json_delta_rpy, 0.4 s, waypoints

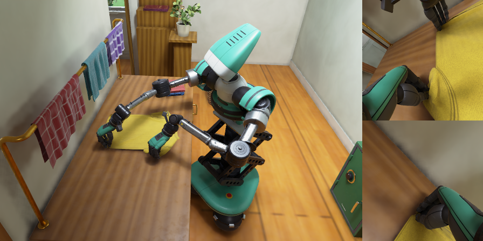R 768 -155 817, 1 -1 -100, 92 -38 1, 0, tips 16 35 125, 21 52 126, 4 49 126, -12 48 122, -28 49 109. L 573 35 816, 0 0 -100, -99 10 0, 0, tips 14 -39 126, 22 -50 126, 4 -50 125, -12 -47 121, -28 -49 109. Base. Camera 994 914 1737, -44 -68 -59, -85 53 2

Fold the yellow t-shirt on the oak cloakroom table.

{"right": {"position": {"x": 0.2, "y": 0.0, "z": 1.3}, "rotation": {"roll": 0.1, "pitch": 0.3, "yaw": 0.0}, "thumb": {"thumb_x": 3.0, "thumb_y": 35.3, "thumb_z": -15.1}, "index": {"index_x": -2.4, "index_y": -18.4, "index_z": -8.1}, "middle": {"middle_x": 1.2, "middle_y": -6.0, "middle_z": -5.3}, "ring": {"ring_x": 0.1, "ring_y": -0.4, "ring_z": -0.2}, "little": {"little_x": 0.1, "little_y": 0.2, "little_z": 0.0}}, "left": {"position": {"x": -0.6, "y": -0.1, "z": 3.5}, "rotation": {"roll": 0.2, "pitch": 0.4, "yaw": -0.3}, "thumb": {"thumb_x": 4.7, "thumb_y": -34.4, "thumb_z": -16.6}, "index": {"index_x": -3.1, "index_y": 19.3, "index_z": -8.5}, "middle": {"middle_x": 0.9, "middle_y": 9.0, "middle_z": -4.6}, "ring": {"ring_x": 0.0, "ring_y": -0.3, "ring_z": 0.4}, "little": {"little_x": 0.1, "little_y": 0.1, "little_z": 0.0}}, "base": {"forward": 0.1, "left": 0.0, "turn_left": 0.0}}
